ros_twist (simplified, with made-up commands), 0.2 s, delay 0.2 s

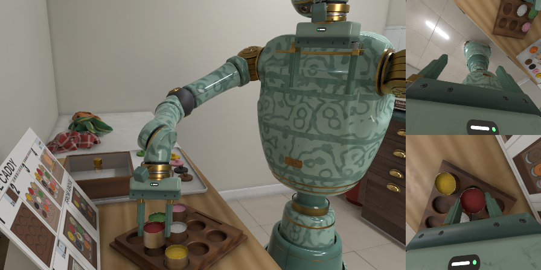R 615 -77 888, 24 23 -94, 70 -72 0, 49. L 358 151 1222, -1 -1 -100, 0 -100 1, 110. Base. Camera 988 446 1296, -68 -68 -27, -71 70 2

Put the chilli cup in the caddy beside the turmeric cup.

right_twist: {linear: {x: 0.002, y: -0.001, z: -0.048}, angular: {x: 0.00, y: 0.00, z: 0.00}}
right_gripper: {position: 0.039}
left_twist: {linear: {x: 0.000, y: 0.000, z: 0.000}, angular: {x: 0.00, y: 0.00, z: 0.00}}
left_gripper: {position: 0.110}
cmd_vel: {linear: {x: 0.000, y: 0.000}, angular: {z: 0.00}}
